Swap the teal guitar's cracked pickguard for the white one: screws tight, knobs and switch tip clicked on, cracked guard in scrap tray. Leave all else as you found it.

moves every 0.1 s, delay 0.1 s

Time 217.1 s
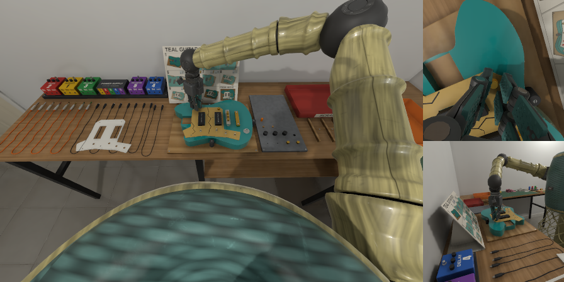C554 R481636408500600500571500570015e582535358 E507555

R500500500500552500500e491486497
R500499500500552500500
R499500500500552500500e489484496
R499499499500552500500
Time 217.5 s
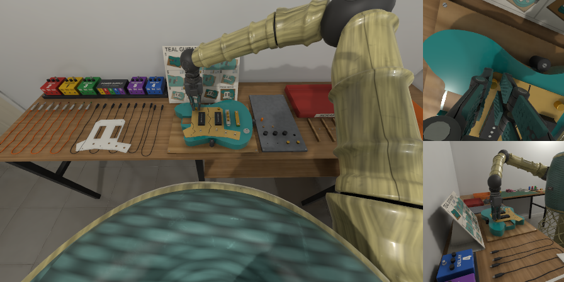C554 R481636408500600500600500498014e578528356 E507555

R500499500500552500500e487481494
R500499500500553500500e487482494
R500500500500554500500e485481493
R500501500500554500500e482481493
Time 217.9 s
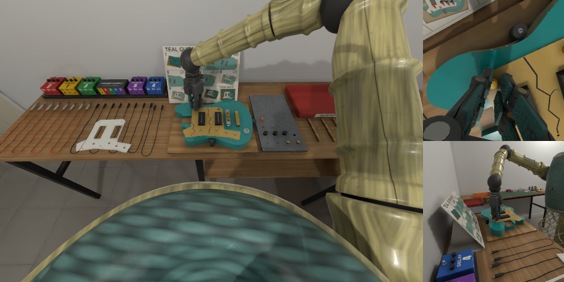C554 R481636408500600500567500426015e572520354 E507555

R500505499500554500500
R500509499500553500485e477484494
R500507500500534500500e486492497
R500503499500512500500e495498499
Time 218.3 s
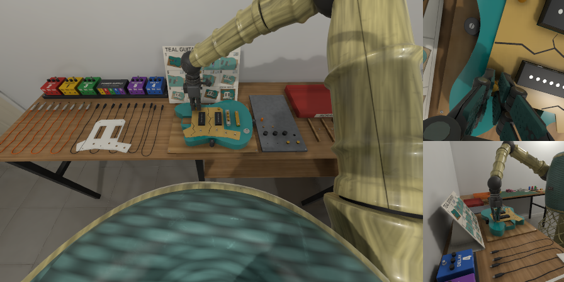C554 R481639408500600500496500400009e563513351 E507555

hold
R500503499500497500500
R500503499500478500500
R500503499500456500500e519518508
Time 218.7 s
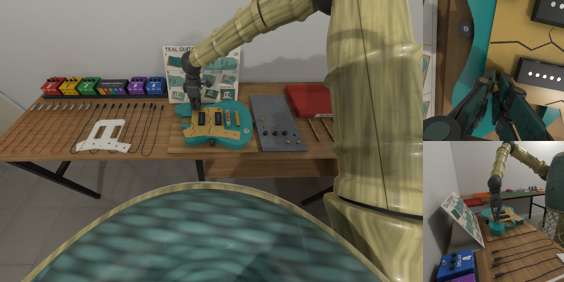C554 R481638408499600500496500400008e562511351 E507555

R500503499500446500500e523524510
R500503500499444500500e522525510
R500503500499445500500e520524509
R500503500500446500500e518523508
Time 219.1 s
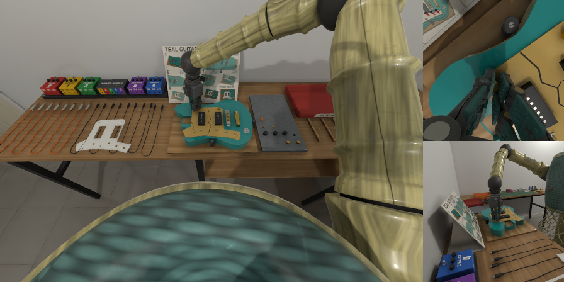C554 R481638408500600500568500427008e570519354 E507555

R500502500500446500500e517523507
R500503500500446500500
R500503500500446500500e513520505
R500502500500446500500e513523506
